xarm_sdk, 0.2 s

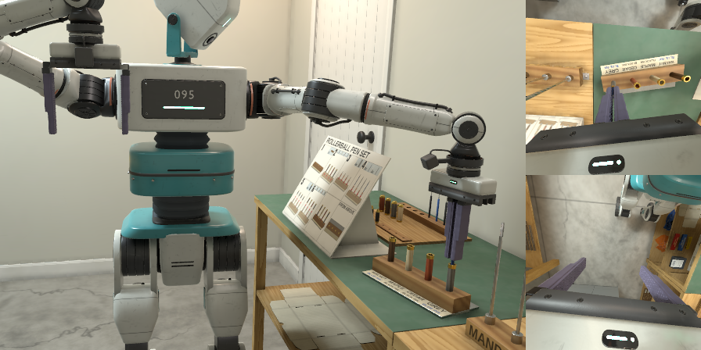R 350 -200 351, 0 0 -100, 0 100 0, 128. L 533 530 121, 0 0 -100, -96 -28 0, 5. Base. Camera 1437 -66 486, -96 20 -21, 20 98 3
right.set_servo_cartesian([349.8, -200.0, 351.0, 180.0, 0.0, 180.0])
right.set_gripper_position(850)
left.set_servo_cartesian([532.5, 530.2, 120.9, 180.0, -0.2, -73.7])
left.set_gripper_position(30)
base.move(0.0, 0.0, 0.0)

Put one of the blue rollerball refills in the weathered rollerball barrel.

right.set_servo_cartesian([349.7, -200.0, 350.6, 180.0, 0.0, 180.0])
left.set_servo_cartesian([532.6, 530.4, 114.4, 180.1, -0.1, -73.7])
left.set_gripper_position(117)
base.move(0.2, 0.0, 0.0)
